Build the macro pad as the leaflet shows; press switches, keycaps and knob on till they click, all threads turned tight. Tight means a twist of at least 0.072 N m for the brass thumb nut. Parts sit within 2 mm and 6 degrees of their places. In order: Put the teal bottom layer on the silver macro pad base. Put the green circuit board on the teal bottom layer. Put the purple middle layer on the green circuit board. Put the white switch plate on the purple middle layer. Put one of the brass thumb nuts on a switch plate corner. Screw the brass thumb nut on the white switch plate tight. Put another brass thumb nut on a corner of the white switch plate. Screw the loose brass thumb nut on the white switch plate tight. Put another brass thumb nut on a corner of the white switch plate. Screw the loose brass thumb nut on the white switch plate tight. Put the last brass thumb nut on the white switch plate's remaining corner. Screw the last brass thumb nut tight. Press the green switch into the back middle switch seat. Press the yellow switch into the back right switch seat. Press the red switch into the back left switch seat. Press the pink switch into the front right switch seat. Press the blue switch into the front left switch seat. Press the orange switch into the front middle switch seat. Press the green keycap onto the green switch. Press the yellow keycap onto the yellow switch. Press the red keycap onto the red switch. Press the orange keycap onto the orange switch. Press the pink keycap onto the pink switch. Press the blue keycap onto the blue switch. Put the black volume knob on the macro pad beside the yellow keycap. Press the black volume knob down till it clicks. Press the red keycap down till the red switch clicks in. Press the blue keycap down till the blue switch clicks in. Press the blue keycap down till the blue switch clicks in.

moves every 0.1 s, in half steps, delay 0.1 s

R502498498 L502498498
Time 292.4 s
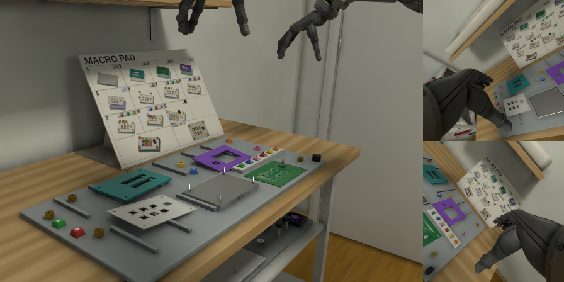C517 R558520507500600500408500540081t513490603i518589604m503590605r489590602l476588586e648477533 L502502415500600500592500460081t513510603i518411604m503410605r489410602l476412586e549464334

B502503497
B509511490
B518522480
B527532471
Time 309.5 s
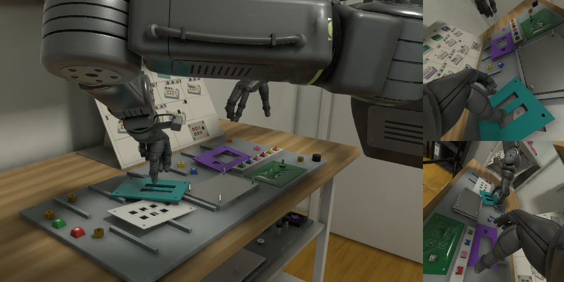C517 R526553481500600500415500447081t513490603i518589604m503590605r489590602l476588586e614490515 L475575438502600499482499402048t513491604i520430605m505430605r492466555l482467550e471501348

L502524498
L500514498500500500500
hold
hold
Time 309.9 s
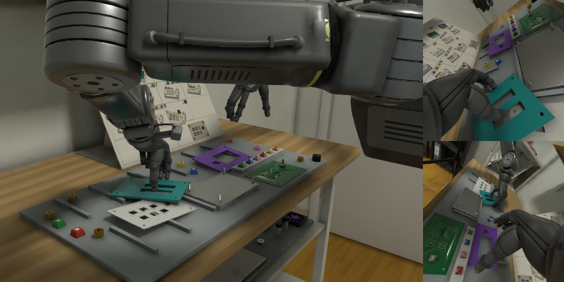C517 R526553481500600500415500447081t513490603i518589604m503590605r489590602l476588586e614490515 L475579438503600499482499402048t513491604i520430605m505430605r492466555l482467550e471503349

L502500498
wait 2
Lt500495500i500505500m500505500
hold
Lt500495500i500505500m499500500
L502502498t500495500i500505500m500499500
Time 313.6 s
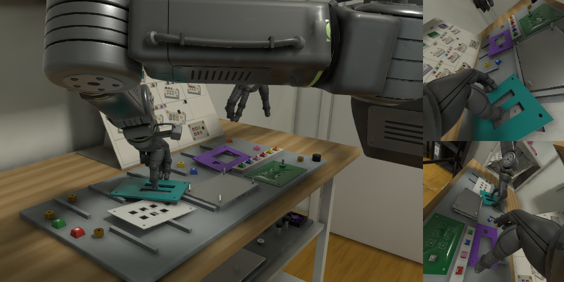C517 R526553481500600500415500447081t513490603i518589604m503590605r489590602l476588586e614490515 L475579438503600499482499402041t511486604i520434605m505432605r492465548l483468546e471504349

L502474500
L504462499500504500500
L511458498500514500500
L519458496500528500500
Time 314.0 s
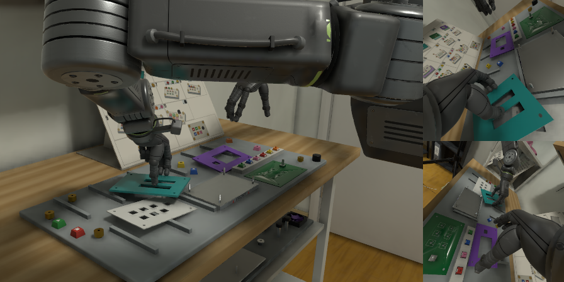C517 R526553481500600500415500447081t513490603i518589604m503590605r489590602l476588586e614490515 L475577438503600499482499402041t511486604i520434605m505432605r492465548l483468546e471502348

L525472495500538500500
L530484494502544500500
L530494494502548498500
L532498494502548498500e497518516
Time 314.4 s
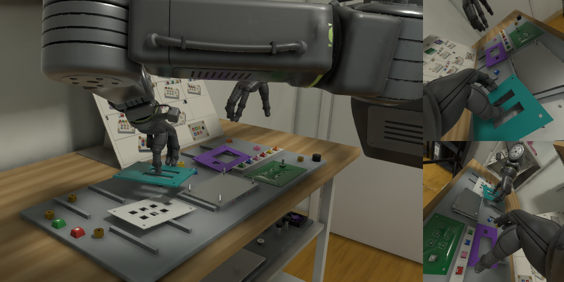C517 R526553481500600500415500447081t513490603i518589604m503590605r489590602l476588586e614490515 L478570438502600499463499407041t511486604i520434605m505432605r492465548l483468546e471503347

L532498494500548498500e496514522
L532500494500548500500e498510522
L530500494500548500500e498510522
L530500494502548500500
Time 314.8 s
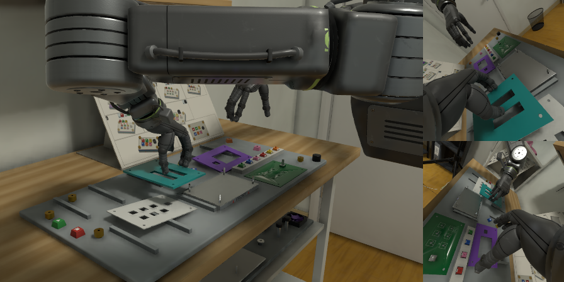C517 R526554481500600500415500447081t513490603i518589604m503590605r489590602l476588586e614490515 L484570437502600499438500422041t511486604i520434605m505432605r492465548l483468546e471506350

L530498494502548500500
L532498494502548500500
L532500494500548500500
L530500494500548500500
